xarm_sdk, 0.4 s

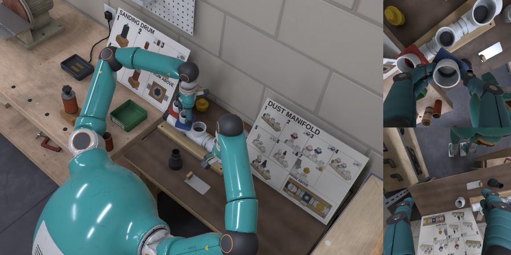R 318 -192 338, 0 0 -100, 0 100 0, 126, tips 0 -75 146, 12 74 147, -12 74 147. L 463 167 191, 0 3 -100, -43 -90 -3, 38, tips 0 29 145, 12 -27 146, -12 -26 146. Base. Camera -270 -711 1478, 43 49 -76, 78 -62 4
right.set_servo_cartesian([317.9, -192.4, 338.0, -180.0, 0.1, 180.0])
right.set_gripper_position(850)
right.move_thumb(0.0, -74.9, 145.6)
right.move_index(11.5, 73.6, 146.7)
right.move_middle(-11.5, 73.6, 146.7)
left.set_servo_cartesian([463.0, 167.4, 190.7, -178.4, 0.6, -25.5])
left.set_gripper_position(259)
left.move_thumb(0.0, 28.8, 144.7)
left.move_index(11.5, -26.9, 146.3)
left.move_middle(-11.5, -26.3, 146.4)
base.move(0.0, 0.0, 0.0)

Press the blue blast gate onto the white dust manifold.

right.set_servo_cartesian([317.9, -192.5, 337.9, -180.0, 0.0, 180.0])
left.set_servo_cartesian([516.1, 150.7, 191.2, -178.3, 0.3, -46.9])
left.set_gripper_position(158)
left.move_thumb(0.0, -3.2, 131.3)
left.move_index(11.5, -0.2, 136.5)
left.move_middle(-11.5, -0.6, 136.6)
